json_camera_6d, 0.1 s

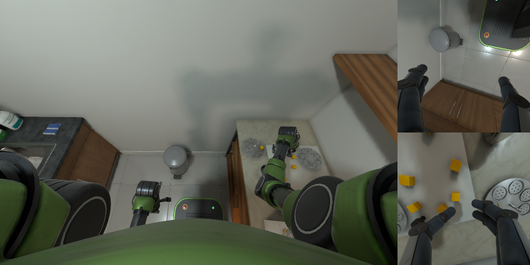R 530 126 942, -4 49 87, -98 -18 5, 29, tips 0 -24 146, 12 23 147, -12 23 147. L -228 361 794, -8 23 97, 4 97 -23, 126, tips 0 75 145, 12 -74 147, -12 -74 147. Base. Camera 1791, 0 -50 -87
{"right": {"position": [0.530, 0.126, 0.942], "rotation": [-0.178, 0.852, -0.492, -0.983, -0.176, 0.050], "gripper": 0.029, "thumb": [0.000, -0.024, 0.146], "index": [0.012, 0.023, 0.147], "middle": [-0.012, 0.023, 0.147]}, "left": {"position": [-0.228, 0.361, 0.794], "rotation": [0.996, -0.020, 0.091, 0.041, 0.972, -0.232], "gripper": 0.126, "thumb": [0.000, 0.075, 0.145], "index": [0.012, -0.074, 0.147], "middle": [-0.012, -0.074, 0.147]}, "base": [0.000, 0.000, 0.000]}

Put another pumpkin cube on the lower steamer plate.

{"right": {"position": [0.546, 0.144, 0.948], "rotation": [-0.338, 0.817, -0.468, -0.941, -0.307, 0.144], "gripper": 0.029, "thumb": [0.000, -0.023, 0.146], "index": [0.012, 0.023, 0.147], "middle": [-0.012, 0.023, 0.147]}, "left": {"position": [-0.228, 0.361, 0.794], "rotation": [0.996, -0.020, 0.091, 0.041, 0.972, -0.232], "gripper": 0.126, "thumb": [0.000, 0.075, 0.145], "index": [0.012, -0.074, 0.147], "middle": [-0.012, -0.074, 0.147]}, "base": [0.000, 0.000, 0.000]}
